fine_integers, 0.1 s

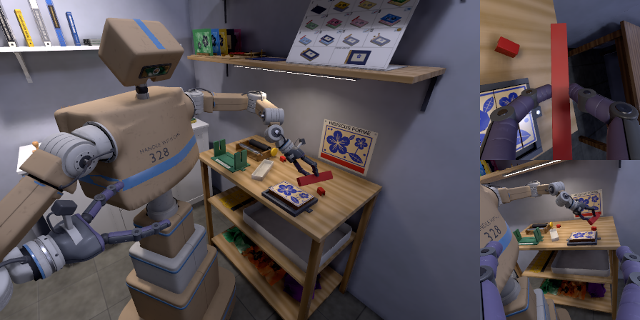R 263 -320 335, 20 98 -7, 95 -21 -24, 126, tips 0 -74 146, 0 74 147. L 577 266 141, 75 1 -66, 58 -50 64, 12, tips 0 15 144, 0 -13 145. Base. Camera 597 -592 634, -33 82 -46, 93 37 -1
26284,-32048,33523,-15039,-9404,-11456,12610,0,-7440,14611,0,7366,14673,57687,26626,14150,22040,12748,10048,1227,0,1541,14429,0,-1346,14529,0,0,0

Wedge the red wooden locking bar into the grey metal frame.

26298,-32047,33518,-15049,-9389,-11440,12610,0,-7436,14613,0,7360,14675,56748,25804,13708,23363,10843,10061,0,0,-1387,12740,0,2876,11605,2,0,0
